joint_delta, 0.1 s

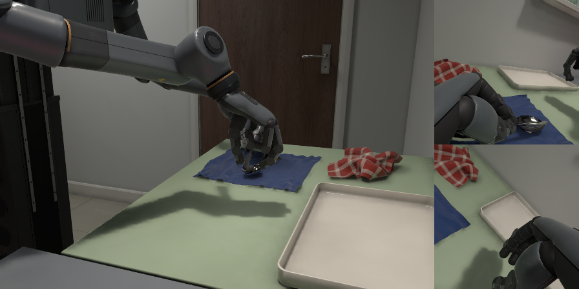R joints 46 53 -68 106 34 -57 60, 591 -114 103, -6 0 -100, 97 23 -6, 28, tips 17 24 124, 26 69 124, 6 69 125, -13 41 66. L joints -7 36 -17 105 85 -29 -1, 511 145 52, 9 -81 -58, -98 4 -20, 0, tips 17 -42 123, 24 -48 124, 6 -51 124, -14 -42 57. Torso joints 727. Base. Camera 804 -838 333, -35 90 -26, 93 37 0

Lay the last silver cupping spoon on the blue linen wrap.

R500499500499500500500501t499499501i500499500m500500500r500500499 L523492516457588450416501t501492497i500504499m500506497r500501500 B500500500
